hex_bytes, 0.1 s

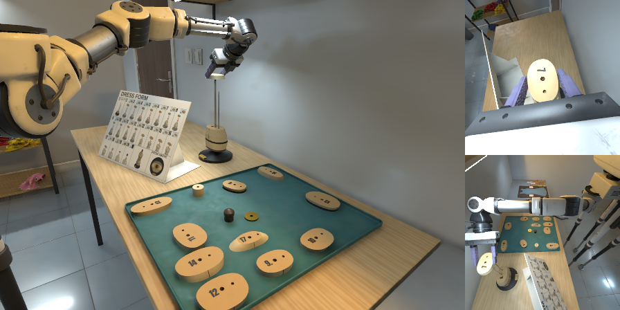R -64 99 1081, -47 64 61, 79 0 61, 60. Base. Camera 447, 1 37 93, 100 -2 0

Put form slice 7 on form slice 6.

7DB80A8298008008007FE800800800
